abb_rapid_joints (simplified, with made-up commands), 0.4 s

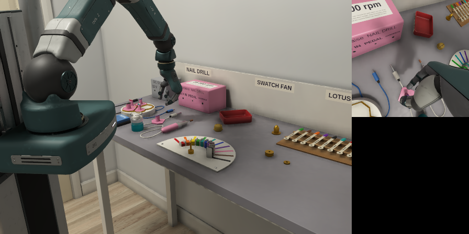R joints -73 44 88 45 95, 200 568 886, -55 27 -79, 75 -26 -60, 10, tips 15 29 125, 15 65 125, 6 43 74. Torso joints 624. Base. Camera 458 -699 1273, -16 93 -34, 99 15 -5
MoveAbsJ [-73.0,43.9,87.6,45.2,94.8], v10, fine, tool0;
g_MoveTo 9.9;
Set_thumb [15.0,29.0,124.5];
Set_index [15.1,64.5,125.0];
Set_middle [6.4,43.2,74.0];
Set_torso [624.1];
Set_base [0.0,0.0,0.0];

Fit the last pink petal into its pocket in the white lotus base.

MoveAbsJ [-75.3,47.6,85.5,56.3,115.5], v150, fine, tool0;
g_MoveTo 9.5;
Set_thumb [15.2,29.0,124.6];
Set_index [15.0,64.2,124.9];
Set_middle [6.3,42.9,73.7];
